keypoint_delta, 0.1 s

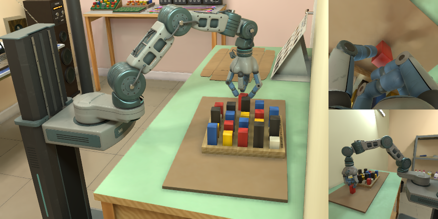R 277 603 1405, 0 100 0, 90 0 -44, 38, tips 0 -28 157, -16 0 128, 0 29 158, 22 0 96. Base. Camera 1536, -3 42 91, 100 7 0

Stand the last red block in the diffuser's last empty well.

R499503499504499499496499503t500500500i497500497m500500500r501500502 B500500500
